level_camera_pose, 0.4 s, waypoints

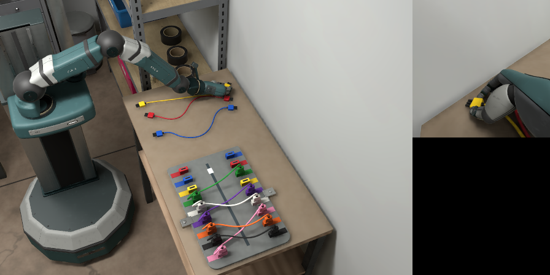R 83 1423 1501, 45 54 71, 84 0 -54, 9, tips 16 30 124, 16 64 125, 6 44 70. Base. Camera 1434, 0 76 65, 100 0 0
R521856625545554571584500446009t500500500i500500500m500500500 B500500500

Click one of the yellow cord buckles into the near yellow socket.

R520855625545554571584500446000t502531487i505469486m500500495
